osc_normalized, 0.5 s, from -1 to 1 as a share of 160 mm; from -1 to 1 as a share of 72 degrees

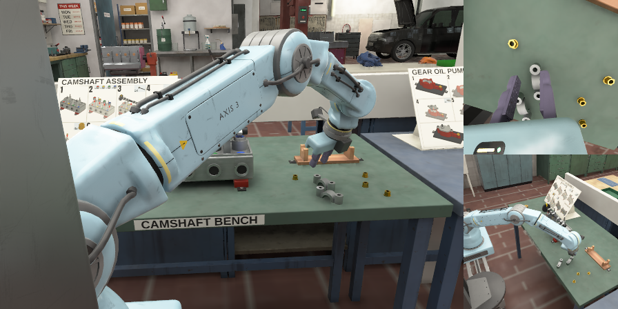R 632 -450 69, 37 18 -91, 51 -86 4, 31. Base. Camera -208 -170 395, 94 -4 -34, -5 -100 -2

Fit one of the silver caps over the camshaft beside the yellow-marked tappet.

[-0.009, -0.056, -0.029, 0.029, 0.005, -0.059, 0.14, 0.000, 0.000, 0.000]
